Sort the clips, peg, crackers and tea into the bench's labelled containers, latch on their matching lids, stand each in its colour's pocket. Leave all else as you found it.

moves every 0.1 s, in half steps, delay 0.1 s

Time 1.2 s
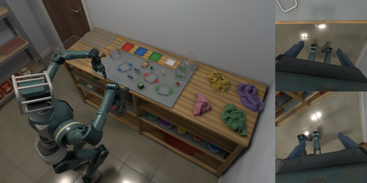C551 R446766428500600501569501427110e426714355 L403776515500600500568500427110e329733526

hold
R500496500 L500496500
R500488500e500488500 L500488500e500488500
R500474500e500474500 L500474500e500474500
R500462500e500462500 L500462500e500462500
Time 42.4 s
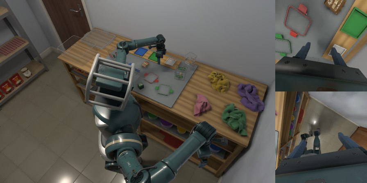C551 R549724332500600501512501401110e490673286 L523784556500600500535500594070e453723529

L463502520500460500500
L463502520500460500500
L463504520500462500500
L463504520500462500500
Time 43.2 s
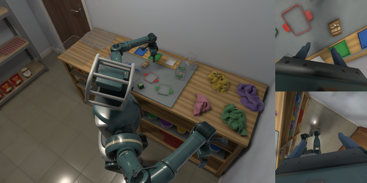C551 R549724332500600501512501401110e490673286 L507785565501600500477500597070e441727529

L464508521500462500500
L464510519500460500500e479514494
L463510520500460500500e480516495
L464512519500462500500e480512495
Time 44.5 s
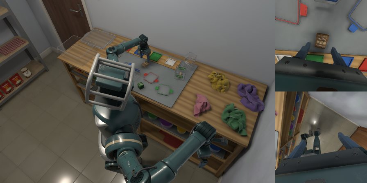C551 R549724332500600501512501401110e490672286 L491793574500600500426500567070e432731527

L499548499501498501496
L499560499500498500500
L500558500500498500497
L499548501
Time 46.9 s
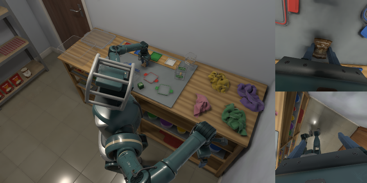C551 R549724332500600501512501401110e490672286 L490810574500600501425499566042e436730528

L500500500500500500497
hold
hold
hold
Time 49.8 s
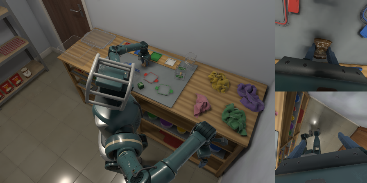C551 R549724332500600501512501401110e490672286 L490808574500600500425499566037e436730528

L483422477500528500500
L479432470500534500500
L479450467500538500500
L479462467499540501500
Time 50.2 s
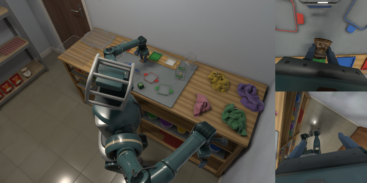C551 R549724332500600501512501401110e490672286 L487793570500600501437499577037e427732525

L477470466499540501500
L477474466500540500500
L477478466500540500500
L480480465499540501500
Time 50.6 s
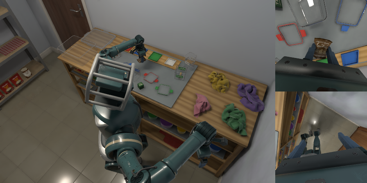C551 R549724332500600501512501401110e490672286 L483786563500600501462499592037e419733522

L480484465497540500500
L477486466497538500500e474510484
L477488466500538500500
L479490467500540500500
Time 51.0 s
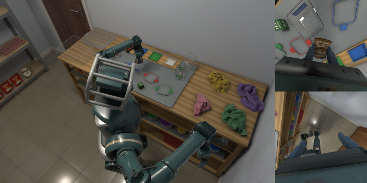C551 R549724332500600501512501401110e490673286 L478782556500600500490500600037e412734518

L479492467500540500500
L477494466499538501500
L477494466499538501500e477508481
L477496466500540500500e472508477
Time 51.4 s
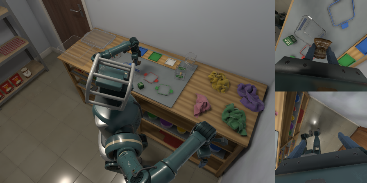C551 R549724332500600501512501401110e490673286 L473780548500600501519499598037e406734514

L479500467500540500500e472506477
L479504467500538500500e474492478
L482506470500534500500e475482480
L483510477499528499500e477482481
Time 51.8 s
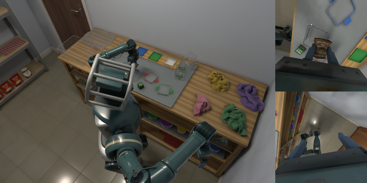C551 R549724332500600501512501401110e490673286 L468780541500600501546499589037e400735510

L488514484497520500500e488492489
L494512492
L500504497500502500500
hold
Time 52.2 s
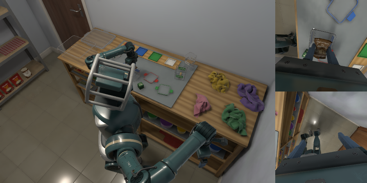C551 R549724332500600501512501401110e490673286 L466782538500600500559500580037e397733507

hold
hold
hold
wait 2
L499526504
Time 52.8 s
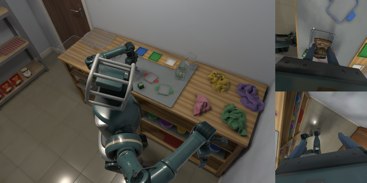C551 R549724332500600501512501401110e490673286 L466782538500600500559500581037e397733507

L499552507500498500500
L499570504e504512501
L499578501e504514501
L500578500e507512504
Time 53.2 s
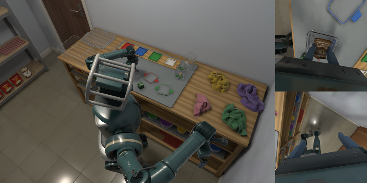C551 R549724332500600501512501401110e490673286 L466794539500600500558500581037e397734507

L500568500e504506504
L500552500e507510504
L499538499500500500519
L500520500
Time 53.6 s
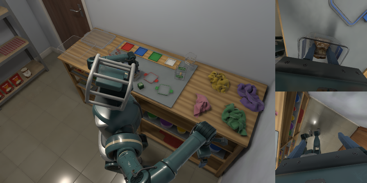C551 R549724332500600501512501401110e490673286 L466807539500600500559500581037e398736508

hold
L500500500
hold
hold
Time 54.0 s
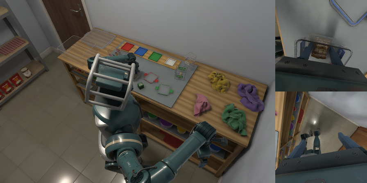C551 R549724332500600501512501401110e490673286 L466809539500600500559500581056e399736508

hold
hold
hold
hold
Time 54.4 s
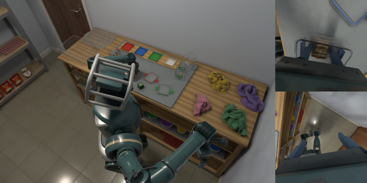C551 R549724332500600501512501401110e490673286 L465809539500600500559500581056e399736508

hold
hold
L500476500
L501448501
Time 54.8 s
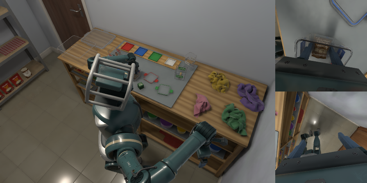C551 R549724332500600501512501401110e490673286 L465808539500600500559500581056e399736508

L500422500e490488493
L503410494500502500500e494494495
L514422470500512500500e497496497
L530442441500526500500e506492505
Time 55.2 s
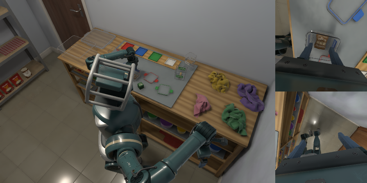C551 R549724332500600501512501401110e490673286 L466792538500600500560500580056e397734507

L539468419500534500500e510496509
L544484410500538500500e518496516
L544498410499538501500e522498523
L539506416499536501500
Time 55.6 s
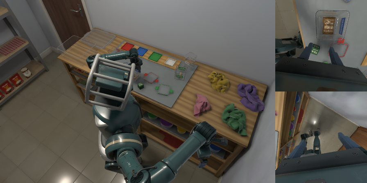C551 R549724332500600501512501401110e490673286 L474785521500600501578500563056e399733508

L530514435500528500500
L521518457499518499500
L510514480
L503506494
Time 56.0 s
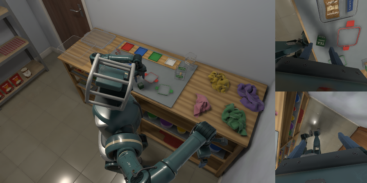C551 R549724332500600501512501401110e490673286 L480788508500600500588500548056e404732513

L500500500500500500500
hold
L500504500500500500497
L501520501500500500496
L501538501500498500500e503502503
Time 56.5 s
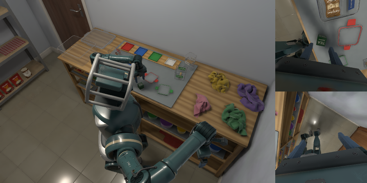C551 R549724332500600501512501401110e490673286 L480789508500600500588500548052e405731514

L500550500500498500497e503504503
L500550500
L500542500
L500530500
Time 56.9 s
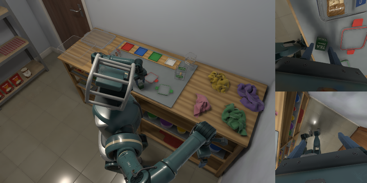C551 R549724332500600501512501401110e490673286 L480799508500600500587500549049e406731514

L500516500
hold
hold
L500500500500500500497
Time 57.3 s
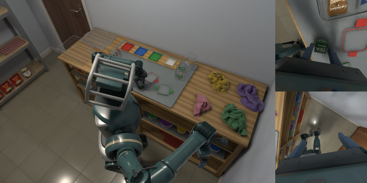C551 R549724332500600501512501401110e490673286 L480802508500600500587500549049e407731515

L500500500500500500496
L500500500500500500497
hold
L500500500500500500497
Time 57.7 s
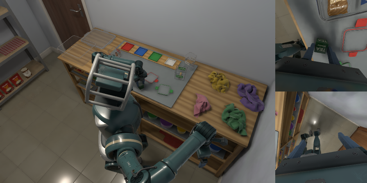C551 R549724332500600501512501401110e490673286 L480802508500600500587500549043e407731515

hold
L500500500500500500497
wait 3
L500480500
L500458500
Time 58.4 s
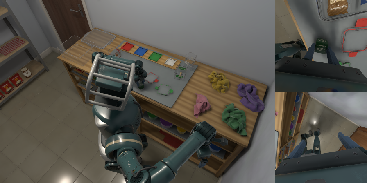C551 R549724332500600501512501401110e490673286 L480802508500600500587500549039e407731515

L500434500e491506492
L500418500e493510493
L500412500e496512496
L500418500
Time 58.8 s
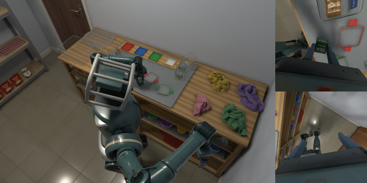C551 R549724332500600501512501401110e490673286 L480790508500600500587500549039e405732514

L500436500
L500456500
L500478500
hold
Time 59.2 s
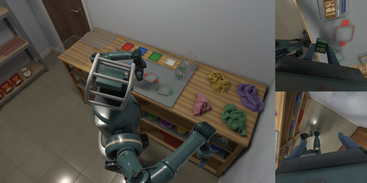C551 R549724332500600501512501401110e490672286 L480776508500600500587500549039e405732514

hold
hold
hold
B501502496
B506508485
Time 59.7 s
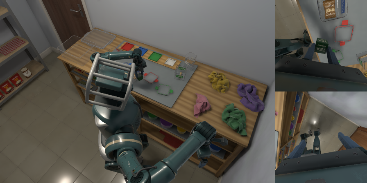C551 R549724332500600501512501401110e490672286 L480775508500600500587500549039e406732514

L501500501 B512517469
B518524454
B521528445
B522529443
